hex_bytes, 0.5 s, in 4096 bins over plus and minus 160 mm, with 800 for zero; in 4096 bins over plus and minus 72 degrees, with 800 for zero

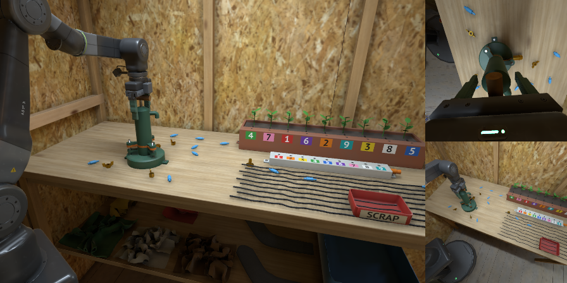R -263 283 970, 0 100 0, 25 0 97, 83. Base. Camera 1341, 0 38 93, 100 0 0

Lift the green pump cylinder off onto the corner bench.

8027FF7F9807800800964800800800
